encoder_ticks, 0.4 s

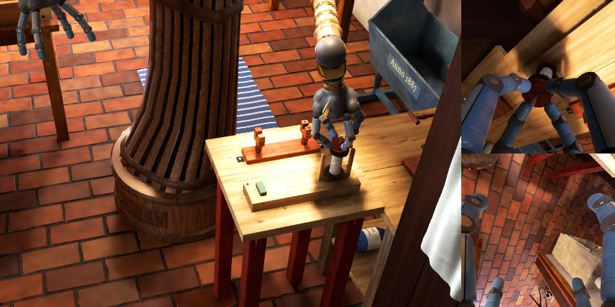R joints -16 9 -6 108 21 -103 -3, 570 44 329, 9 39 -92, 84 47 28, 195, tips 0 -110 179, 109 0 179, 0 109 179, -109 0 179. L joints -57 -41 88 83 29 -78 116, 256 840 181, -5 23 -97, 86 -49 -16, 39, tips 0 29 177, 29 0 178, 0 -30 177, -29 -1 177. Torso joints 697. Camera 1533 1362 1312, -61 -43 -67, -60 80 4
1871,2146,1985,3282,2284,881,2010,195,0,-110,179,109,0,179,0,109,179,-109,0,179,1398,1578,3048,2991,2375,1165,3365,39,0,29,177,29,0,178,0,-30,177,-29,-1,177,697

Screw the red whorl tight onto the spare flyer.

1871,2147,1985,3281,2283,881,2010,195,0,-110,179,109,0,179,0,109,179,-109,0,179,1451,1480,2931,3000,2550,1317,2890,25,0,19,172,11,0,168,0,-12,169,-12,0,168,697
